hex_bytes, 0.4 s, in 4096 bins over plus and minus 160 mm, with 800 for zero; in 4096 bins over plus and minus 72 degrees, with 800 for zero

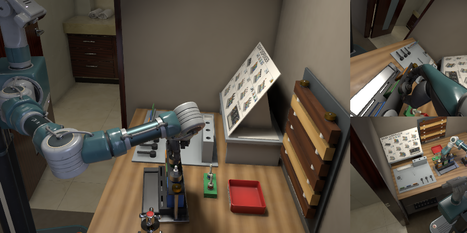R 12 594 836, 0 100 0, -19 0 98, 29, tips 14 23 124, 24 67 125, 6 67 124, -10 40 64, -21 39 58. Base. Camera 750, 1 47 88, 100 -2 0

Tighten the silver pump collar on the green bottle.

8157FF7FD80380BCFEDBE8098397EF7FD7D37F87F67D17F38017FF7DF7FA8017EF800800800
